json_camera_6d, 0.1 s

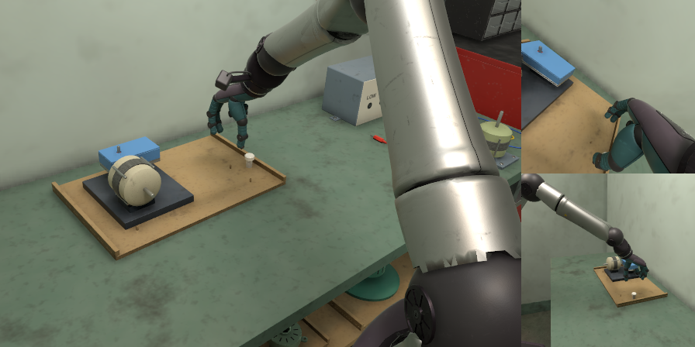R -68 -82 1053, -6 85 53, -66 -43 61, 65, tips 15 7 124, 24 87 125, 6 87 126, -10 40 66, -21 39 60. Camera 585, 6 -85 -53
{"arm": {"position": [-0.068, -0.082, 1.053], "rotation": [-0.747, 0.311, -0.588, -0.662, -0.433, 0.612], "gripper": 0.065, "thumb": [0.015, 0.007, 0.124], "index": [0.024, 0.087, 0.125], "middle": [0.006, 0.087, 0.126], "ring": [-0.010, 0.040, 0.066], "little": [-0.021, 0.039, 0.060]}}

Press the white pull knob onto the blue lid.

{"arm": {"position": [-0.026, -0.063, 1.084], "rotation": [-0.747, 0.310, -0.587, -0.661, -0.434, 0.612], "gripper": 0.065, "thumb": [0.015, 0.007, 0.124], "index": [0.024, 0.087, 0.125], "middle": [0.006, 0.087, 0.126], "ring": [-0.010, 0.040, 0.066], "little": [-0.021, 0.039, 0.059]}}
